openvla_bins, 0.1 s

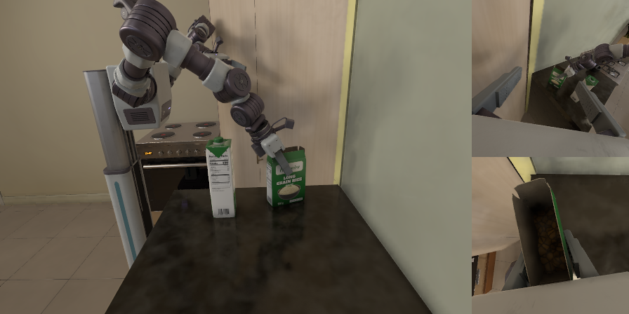R 150 39 786, 52 73 43, 29 32 -90, 47. L -13 -345 1005, 64 51 -57, -75 27 -61, 104. Camera 1331, -6 -93 -35

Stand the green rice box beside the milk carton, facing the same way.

128 124 127 128 128 128 107 128 128 128 128 128 128 255
